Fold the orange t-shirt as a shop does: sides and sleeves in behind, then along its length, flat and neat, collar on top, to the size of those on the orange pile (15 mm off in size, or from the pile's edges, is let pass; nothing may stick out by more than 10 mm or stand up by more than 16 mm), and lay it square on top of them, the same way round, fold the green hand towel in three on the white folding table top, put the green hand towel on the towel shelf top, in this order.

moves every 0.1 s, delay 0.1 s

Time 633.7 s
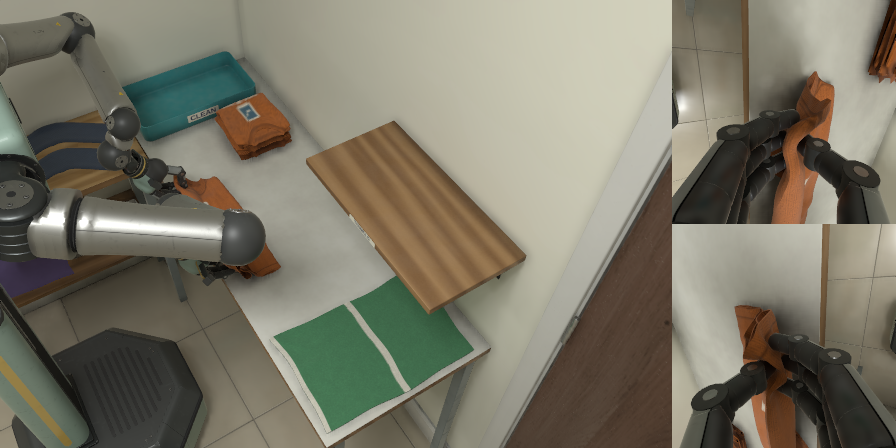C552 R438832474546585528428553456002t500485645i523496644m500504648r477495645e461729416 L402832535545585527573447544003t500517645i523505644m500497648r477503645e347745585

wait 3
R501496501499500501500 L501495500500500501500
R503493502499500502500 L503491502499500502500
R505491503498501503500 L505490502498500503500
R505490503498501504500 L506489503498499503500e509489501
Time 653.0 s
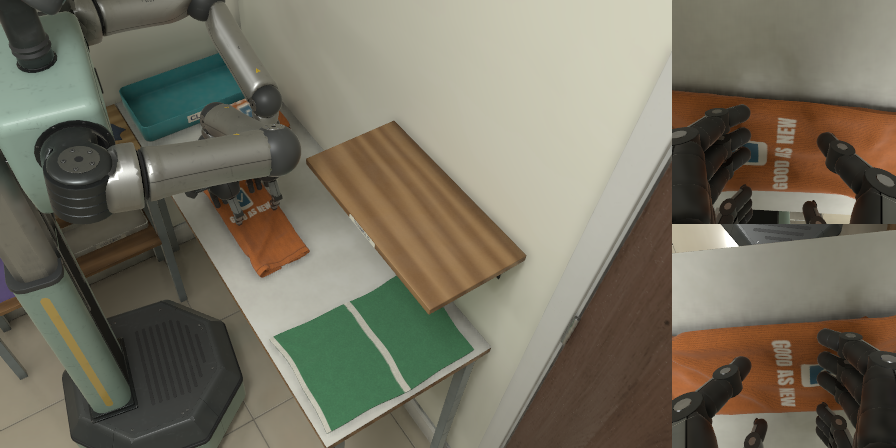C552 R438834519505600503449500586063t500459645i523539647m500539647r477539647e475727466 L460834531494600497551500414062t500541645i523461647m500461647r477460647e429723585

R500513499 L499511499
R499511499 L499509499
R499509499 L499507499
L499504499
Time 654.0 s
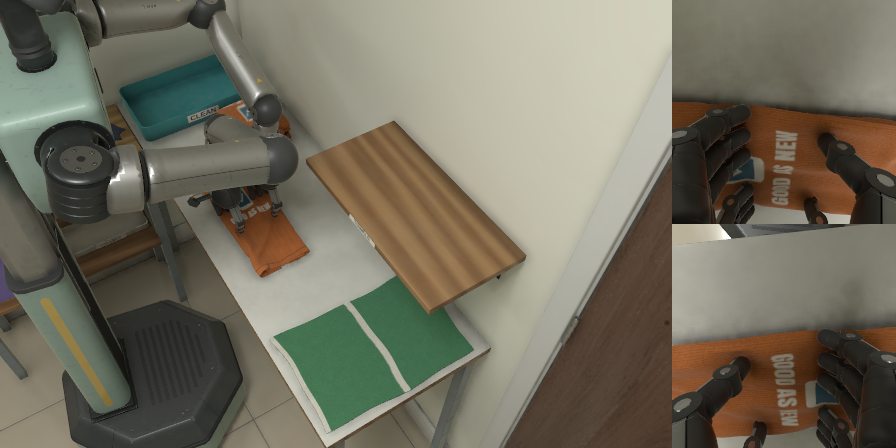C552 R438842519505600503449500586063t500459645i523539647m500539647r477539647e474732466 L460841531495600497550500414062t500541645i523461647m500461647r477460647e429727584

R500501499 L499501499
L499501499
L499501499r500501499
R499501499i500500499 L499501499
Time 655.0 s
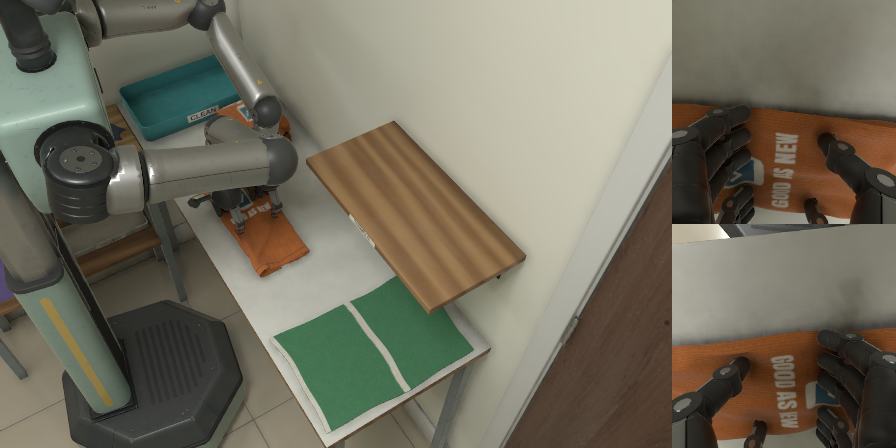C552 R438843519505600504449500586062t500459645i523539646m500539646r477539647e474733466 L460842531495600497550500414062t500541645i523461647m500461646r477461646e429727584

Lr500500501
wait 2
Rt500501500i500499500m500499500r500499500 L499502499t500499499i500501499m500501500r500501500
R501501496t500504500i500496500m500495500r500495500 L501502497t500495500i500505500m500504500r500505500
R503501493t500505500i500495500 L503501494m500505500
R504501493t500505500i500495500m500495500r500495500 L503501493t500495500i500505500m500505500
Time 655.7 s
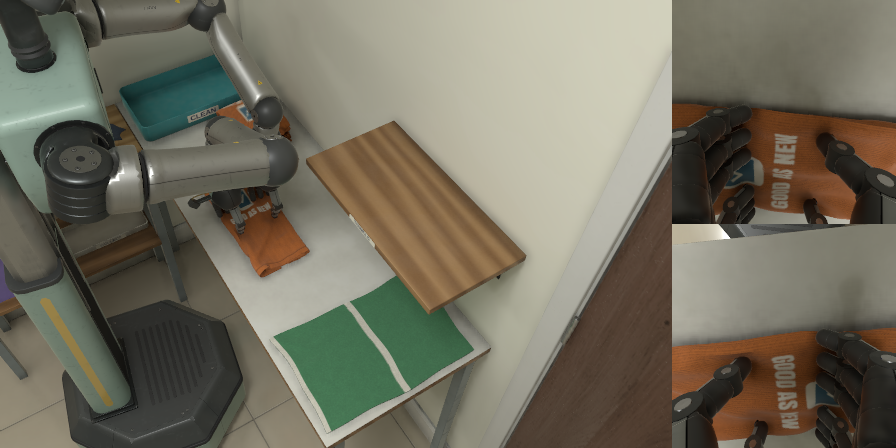C552 R438843518505600504449499586059t500461645i523537646m500537646r477537647e474733465 L460842531495600497550500414059t500539645i523463646m500462646r477462646e429727583

R504501494t500505500i500495500m500495500r500495500 L502501494t500495500i500505500m500505500r500505500
R502502495t500505500i500495500m500495500r500495500 L502501495t500495500i500505500m500505500r500505500
R502502496t500505500i500495500m500495500r500495500 L501502496t500495500i500505500m500505500r500505500
R502501496t500505500i500495500m500495500r500495500 L501501496t500495500i500505500m500505500r500505500
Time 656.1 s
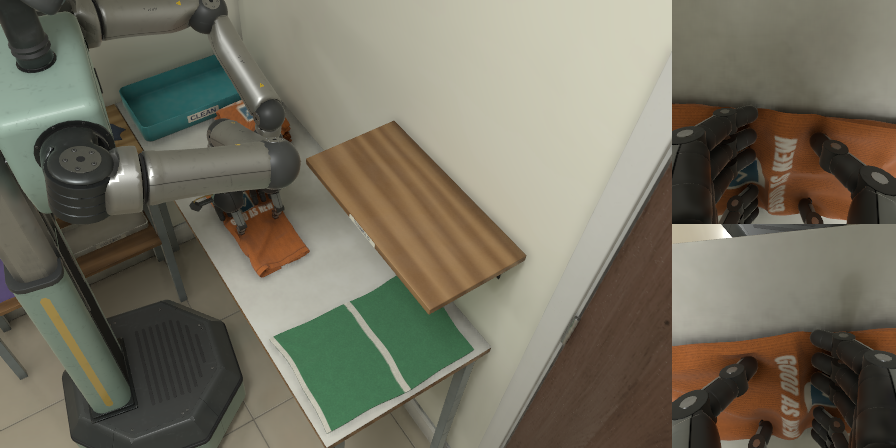C552 R439843516505600504449499586050t500466645i523533646m500534646r477533647e475733463 L461842529495600497550500414049t500534645i523468647m500467646r477466646e430728581

R502501495t500505500i500495500m500495500r500495500 L501501496t500495500i500505500m500505500r500505500
R502502495t500505500i500495500m500495500r500495500 L501502496t500495500i500505500m500505500r500505500
R502502496t500505500i500495500m500495500r500495500 L501502496t500495500i500505500m500505500r500505500
R502502496t500505500i500495500r500495500 L501501496t500495500i500505500m500505500
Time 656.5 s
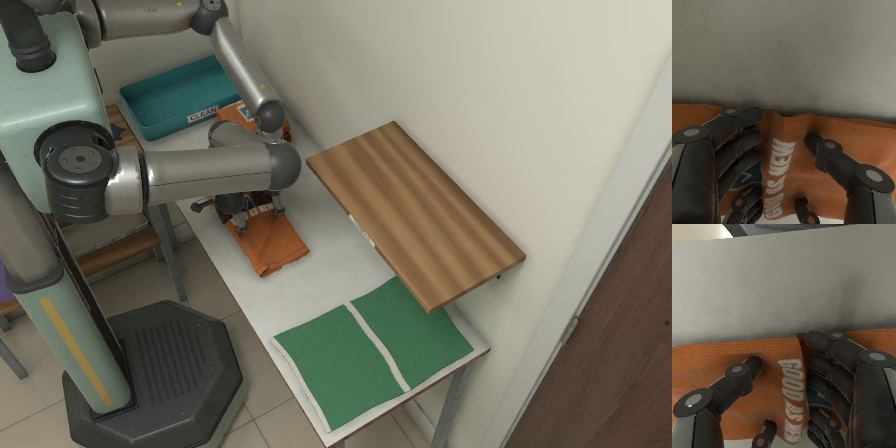C552 R440843515505600504449499586040t500471645i523528646m500529646r477528647e475733462 L462842528495600497550500414039t500528645i523473647m500471646r477470646e431728580

R502501495t500505500i500495500m500496500r500495500 L501501496t500495500i500505500m500505500r500504500
R502502495t500505500i500495500m500496500r500495500 L501502496t500496500i500505500m500505500r500504500
R502502496t500505500i500495500m500496500r500495500 L501502496t500496500i500505500m500504500r500504500
R501501496t500505500i500495500m500496500r500495500 L501501496500500500500t500496500i500505500m500504500r500504500
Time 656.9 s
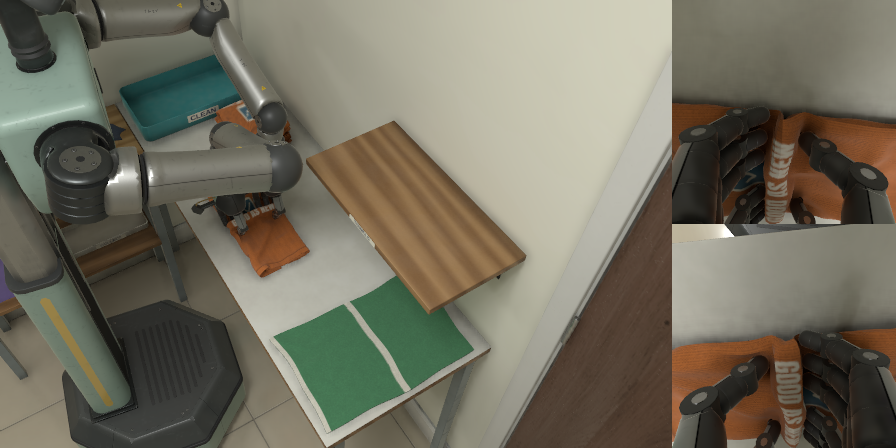C552 R441843514505600504449499586029t500477645i523522646m500524646r477522647e476732461 L463842526495600497551500414028t500522645i523479647m500477646r477475646e431728579

R501502495t500505500i500495500m500496500r500495500 L501502496t500496500i500505500m500504500r500504500
R502502495t500505500i500495500m500496501r500495500 L501502497t500496501i500505500m500504501r500504501
Rt500505500i500495500m500496501r500495500 L500501497t500496501i500505500m500504501
R501502497t500505500i500495500m500496500r500495500 L500502498t500496500i500505500m500505500r500504500
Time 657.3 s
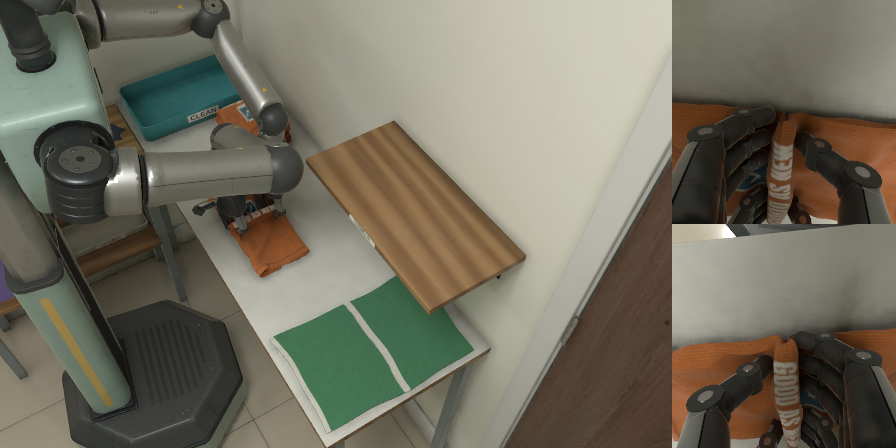C552 R442843513505600504449499586020t500482645i523517647m500520646r477518647e477732460 L463842525495600497551500414019t500517645i523484647m500481647r477479646e432728577

Rt500505500i500495500m500495500r500495500 Lt500495500i500505500m500506500r500505500
Rt500505500i500495500m500495500r500495500 L499502499t500495500i500506500m500506500r500505500
Rt500505500i500495500m500496500r500494500 Lt500495500i500506500m500505500r500504500
R500501498t500506500i500495500m500495500r500494500 Lt500495500i500506500m500506500r500505500
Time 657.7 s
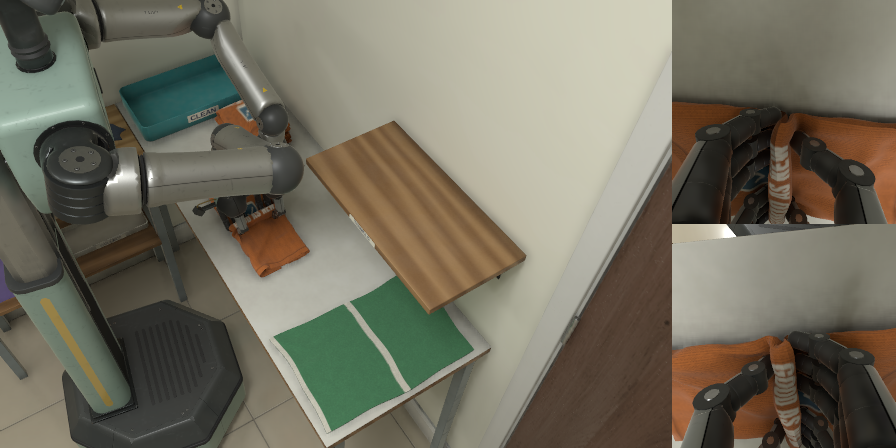C552 R442843512505600504449499586011t500486645i523512647m500515646r477513647e477732459 L464842525495600497551500414010t500513645i523489647m500486647r477484646e432728577

Rt500506500i500494500r500494500 Lt500494499i500506499m500506499
R500502499t500507499i500494499m500495500r500494499 L499502500t500499499i500507499m500507499r500504500
Rt500502499i500493499m500494500r500493499 L499502500i500507499m500502499r500505500
Ri500493499r500493499 Li500506499r500505500
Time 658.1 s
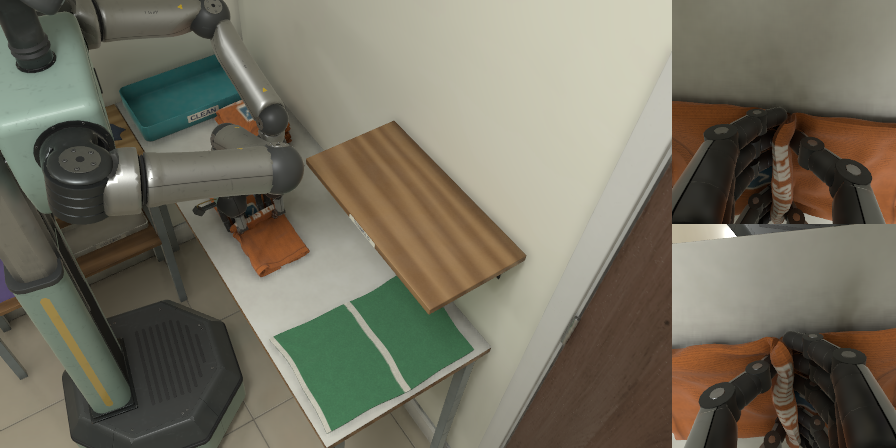C552 R442842512505600504449500586007t500489646i523508647m500513647r477509647e477732459 L464842525495600497551500414007t500513646i523494647m500489647r477488647e432728577

Rm500499499r500493499 Li500505499r500505500
R500502498t500506498i500498499m500497499r500497499 Lr500505500
Rt500511496i500497498m500495498r500495498 Lt500499500r500506500
Rt500515493i500495497m500492497r500493496 Lr500506500
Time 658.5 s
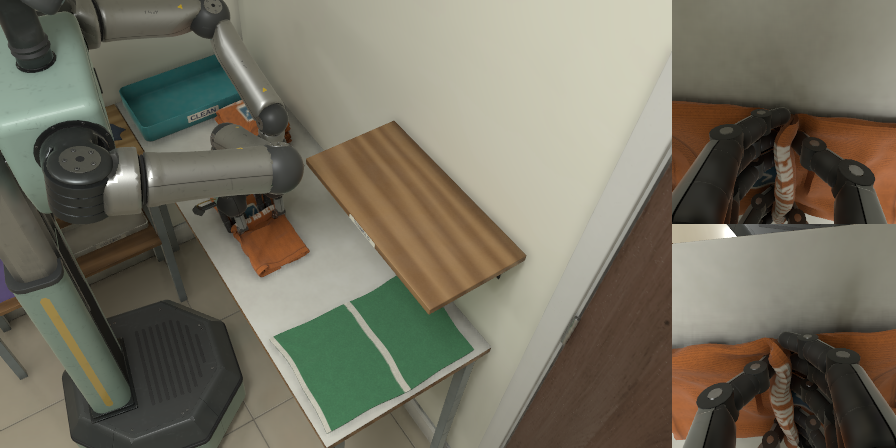C552 R442842513505600504449500586007t500487646i523505647m500512647r477506648e477732460 L463842525495600497551500414008t500514645i523496647m500488647r477492647e432728577

Rt500517493i500493497m500491497r500492496 Lr500507499
Rt500516493 Lt500497499r500502499
Lt500492497i500505498m500504499r500504498
L499501499t500487495i500507497m500507498r500506497
R499498499 L499498500t500485493i500508496m500508497r500508496
R499493498 L500494500t500486494
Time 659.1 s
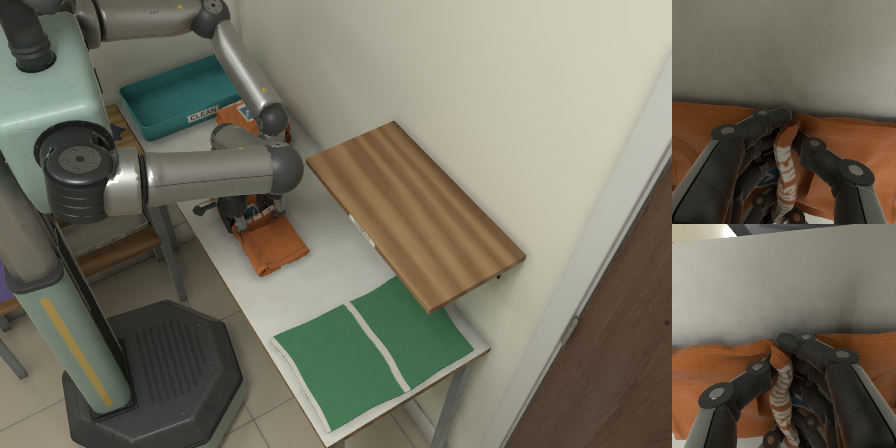C552 R442843512505600504449500586005t500489646i523502646m500512647r477505647e477732460 L463842525495600497550500414007t500513645i523498647m500489647r477495647e432728577

R499489499i500496498 L500490500500499500500i500507497r500507497
R499487500 L499487500
R499486500 L499486501
R498484500 L499486501
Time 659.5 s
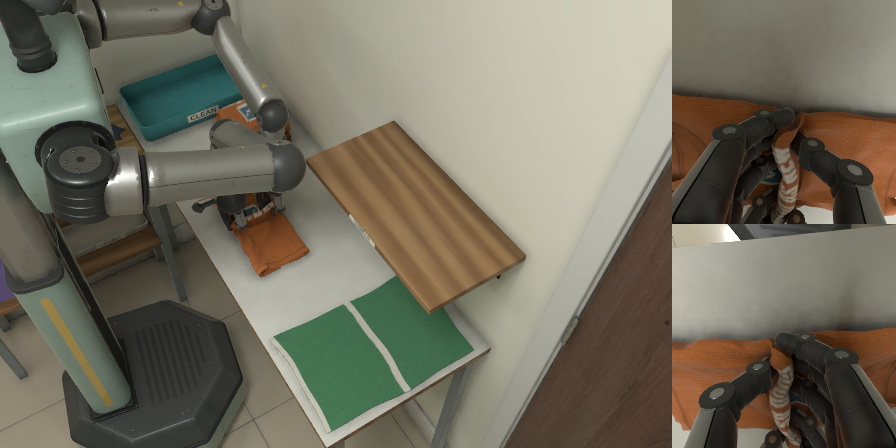C552 R442839512505600503449500586005t500490646i523501645m500512647r477505647e477730459 L463838525495600497551500414006t500512645i523500646m500489647r477496646e432726579

R498484500 L499485501
R498484500 L499484501
R498482500499499500500 L499483501500499500500
R498481500 L499482502
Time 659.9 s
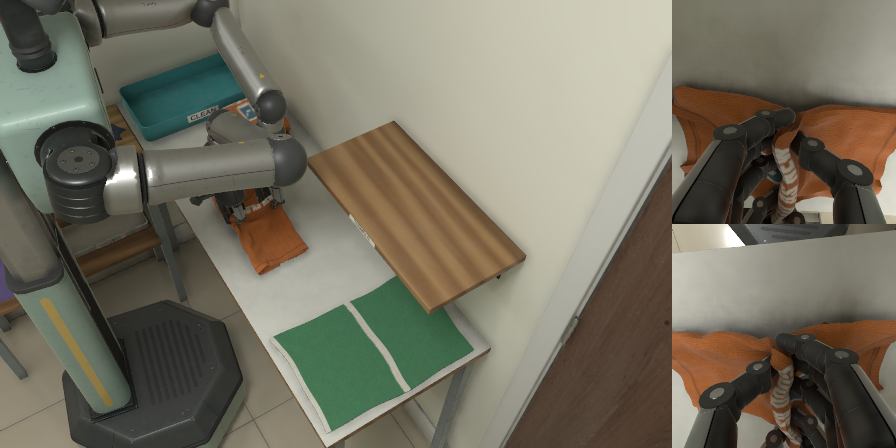C552 R442832513505600503449500586005t500490646i523501645m500512647r477505647e478726459 L463832526495600497551500414006t500512645i523500646m500489647r477496646e432722581

R498481502500499500500 L498481502500499500500
R498481502e502485501 L498480502
R497480502500499500500e501477505 L498479503500499500500
R497478503e499473508 L497479504500498500500
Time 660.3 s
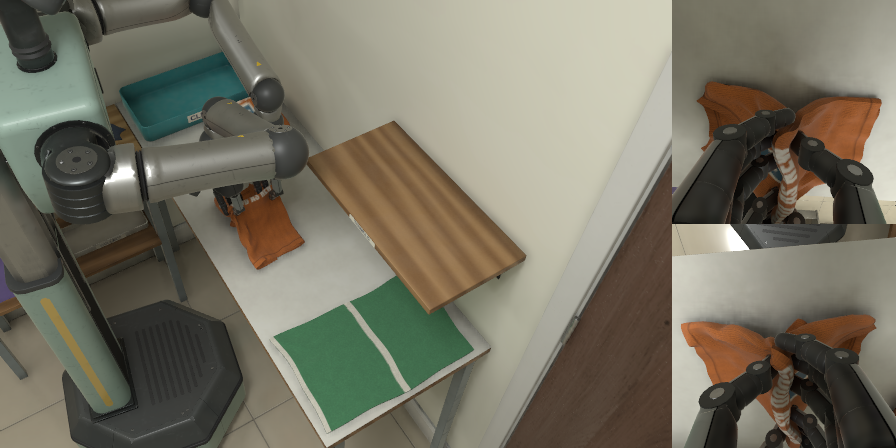C552 R441824513505600503448500585005t500490646i523501645m500512647r477505647e479720460 L463824527495600497552500415006t500512645i523500646m500489647r477496646e431717583

R496478503500499500500e498476507 L496479505
R497479503500499500500 L496478505500499500500
R497479504500497500500 L497478505500497500500
R497479504500496500500 L497479506500496501500
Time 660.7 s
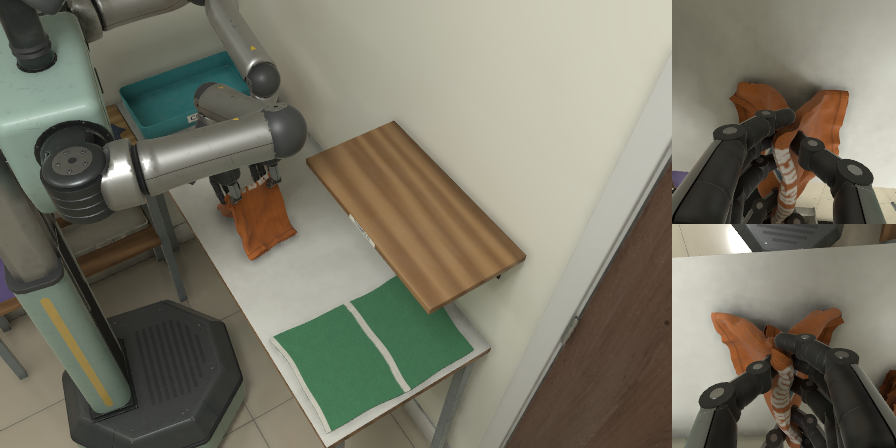C552 R440815515505600503446500584005t500490646i523501645m500512647r477505647e479710462 L462814529496600497554500416006t500512645i523500646m500489647r477496646e429712587

R497479505499495500500e497479505 L496479508500495501500e495482507
R497478507499494500500e494471507 L495478510500494500500e494476509
R497478508500494500500e494473506 L494478512500493500500e491478510
R497479508500494500500 L494479513500493500500
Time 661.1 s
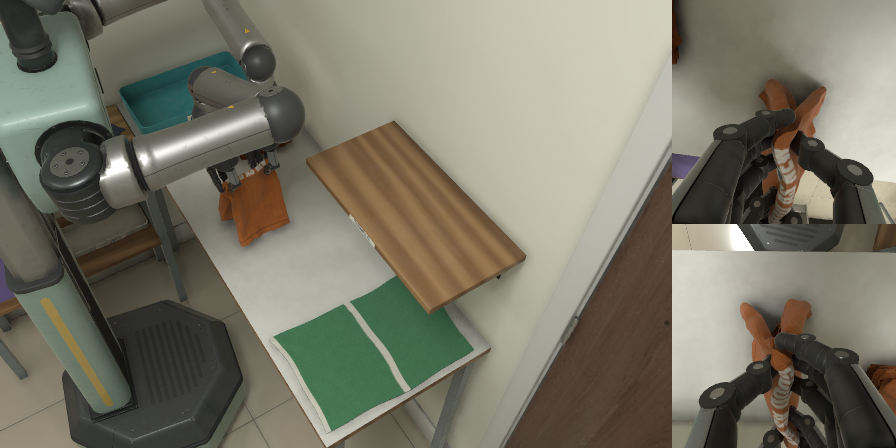C552 R440805518505600503440500580005t500490646i523501645m500512647r477505647e477701465 L460806532495600496560500420006t500512645i523501646m500489647r477496646e426704591

R499480509500493500500 L495479514500494500500
R500481510500493500500 L495481515500494500500e487486513
R500483510500492500500 L495482516500492500500e487480510
R499484509500491500500 L495484516500490500500e486482511
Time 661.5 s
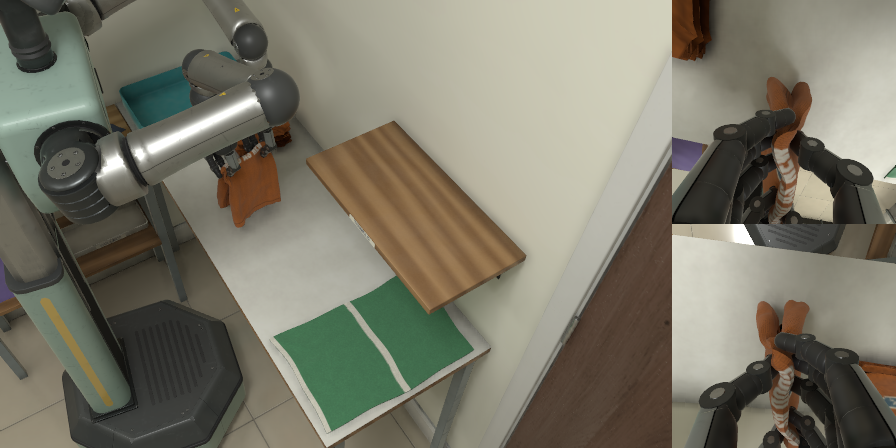C552 R439797522504600504432500574005t500490645i523501645m500512647r477505647e475693466 L458797539496600496568500426006t500512645i523501646m500489647r477496646e421697597

R500484510500489500500 L494484517500488500500
R503485512500486500500 L494485519500486501500
R504486513500485500500 L494485521500485501500
R505486514500485500500 L494486522500485500500
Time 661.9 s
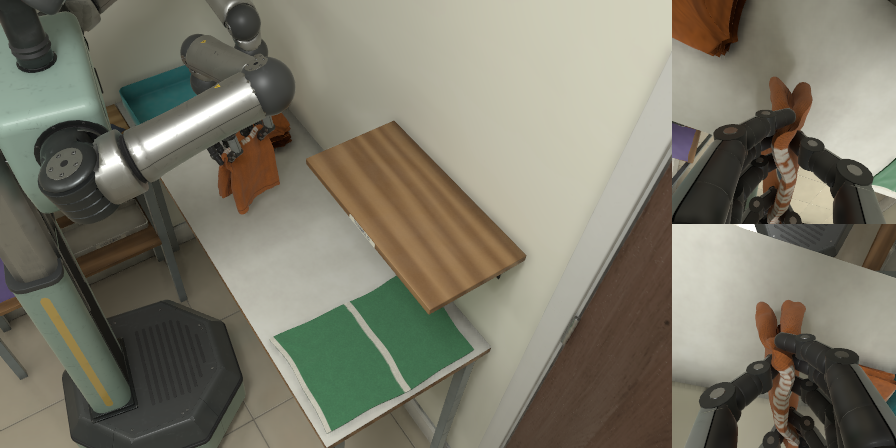C552 R440790527503600504421500561005t500490645i523501645m500513647r477505647e474689467 L456790547497600495580500440005t500512645i523501646m500489647r477496646e414692602

R506487514500485500500 L494487522500485500500e481490512
R507488513500486500500 L494489521500485500500e482486509
R508490513500486499500 L495490520500486500500e484490508
R507492513500486500500 L495491518500486500500
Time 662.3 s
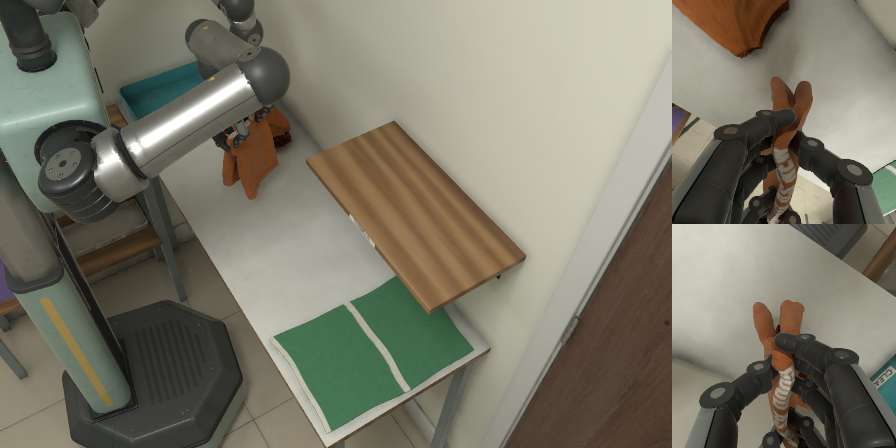C552 R443785534502600505409500542005t500490645i523501645m500513648r477505647e472685469 L454785557498600494591499459005t500512645i523501646m500489647r477496646e405687608

R507494513500486500500 L495493517500486501500
R507494512500486500500 L495495516500486501500
R507495511501487500500 L495495514500487500500
R506496511501487500500 L495496512501487500500
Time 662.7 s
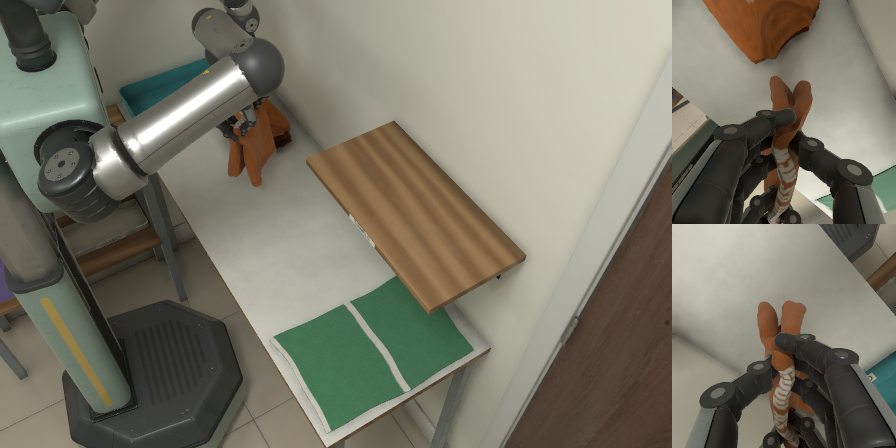C552 R446783539501600505403500524005t500490645i523501645m500513648r477505647e469682471 L452782564498600493597500477005t500512645i523501646m500489647r477496646e398687613

R506496511500487500500 L496496512501487500500
R507496510500488500500 L496496511500487500500
R508496510500488499500 L496496512500487500500
R507497510500488499500 L496497511500488500500
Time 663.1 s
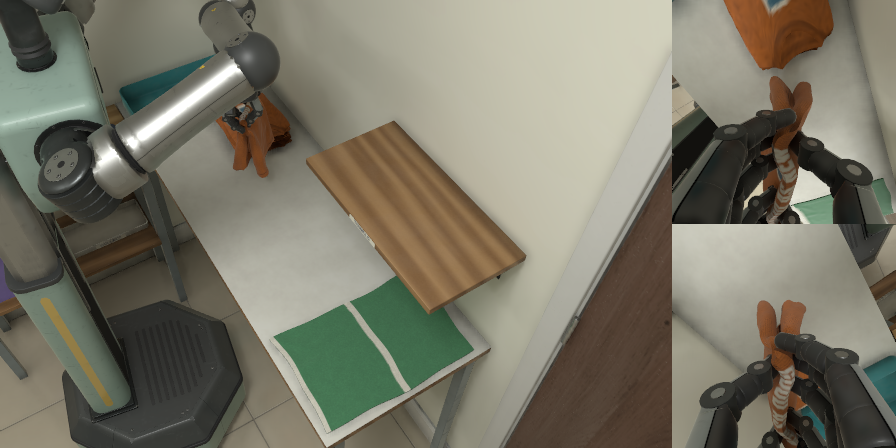C552 R450781545500600506400500502005t500491645i523501645m500513648r477505647e468681474 L451781571500600494600500499005t500512645i523501646m500489647r477496646e393688616

R506497509500489500500 L497497509500489500500
R506498508500489500500 L497497508500490500500
R506498508501490500500 L497498507500490500500
R506498508501491500500 L497498507500490500500
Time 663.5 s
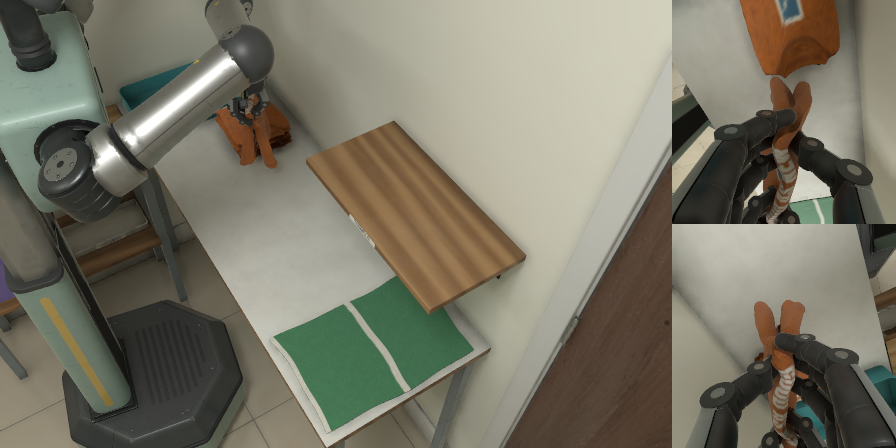C552 R453780550499600505401500484005t500491645i523501645m500513648r477505647e465680477 L449780575501600493599500516005t500512645i523501646m500489647r477496646e389689618

R506498507500491500500 L497498506501491500500e497497500
R505498507500492500500 L497499506501492500500e497493499
R505498506500493500500 L498499504500492500500e498495499
R504499505500493500500 L498498503500493500500e497495500
